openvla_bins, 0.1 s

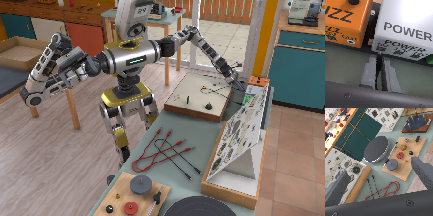R -317 -120 1071, 52 77 -36, -83 55 -3, 110. L 500 -123 1723, 66 73 18, -38 53 -76, 11. Base. Camera 948, -1 -82 -58

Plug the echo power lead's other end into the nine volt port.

128 128 128 128 128 128 255 130 128 127 128 128 128 1 128 128 128
